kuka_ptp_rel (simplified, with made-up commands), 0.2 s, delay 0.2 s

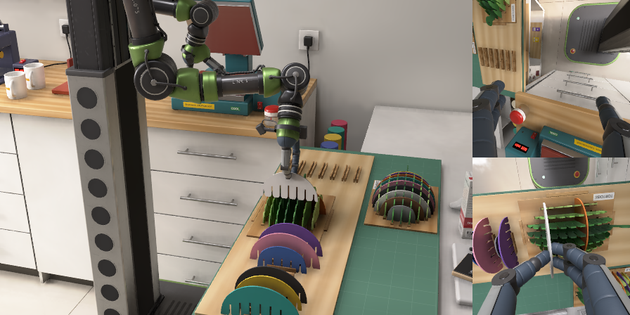R joints -18 2 91 -35 -103 -76, 457 -150 172, 1 7 -100, 0 100 7, 0, tips 0 -8 144, 12 6 146, -12 6 146. L joints 2 -60 143 -1 -105 -2, 110 222 260, 31 0 -95, -95 0 -31, 126, tips 0 75 145, 12 -74 147, -12 -74 147. Torso joints 820. Base. Camera 768 -1591 859, -27 87 -40, 96 29 -2

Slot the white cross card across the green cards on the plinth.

R: PTP_REL {A1 0.16, A2 0.01, A3 -0.08, A4 0.30, A5 0.16, A6 -0.07}
L: PTP_REL {A1 0.12, A2 0.01, A3 0.00, A4 -0.05, A5 -0.01, A6 -0.12}
